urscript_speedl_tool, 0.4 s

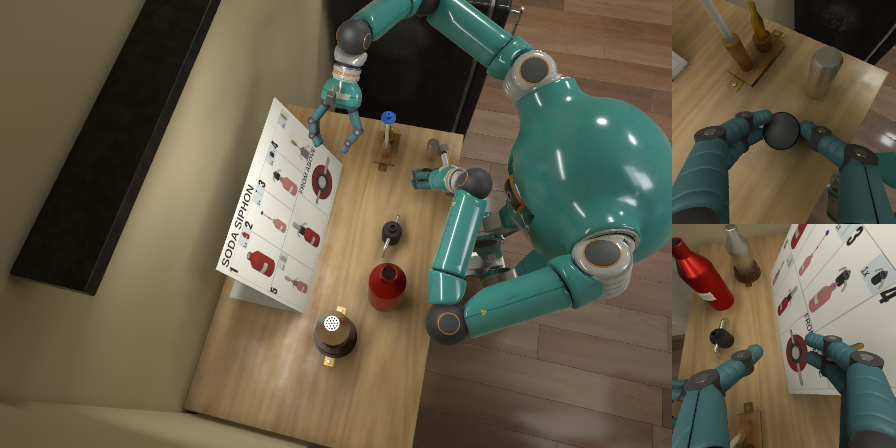R -56 977 605, -23 73 -64, -94 0 35, 46, tips 0 -32 146, 12 31 146, -12 31 147. L 184 1141 606, -29 79 54, 94 13 33, 33, tips 0 26 145, 12 -21 145, -12 -29 147. Base. Camera 2028, -4 92 38, 100 5 0

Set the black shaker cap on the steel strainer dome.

speedl(in_tool([0.000, 0.000, 0.000, 0.00, 0.00, 0.00]), a=5) # right
rq_move(162) # right
set_thumb([0.000, 0.000, 0.000]) # right
set_index([0.000, 0.000, 0.000]) # right
set_middle([0.000, 0.000, 0.000]) # right
speedl(in_tool([-0.005, -0.172, -0.142, 0.27, -0.05, -0.35]), a=5) # left
rq_move(217) # left
set_thumb([0.000, 0.005, 0.001]) # left
set_index([0.000, -0.004, 0.001]) # left
set_middle([0.000, 0.000, 0.000]) # left
set_base([0.000, 0.000, 0.000])
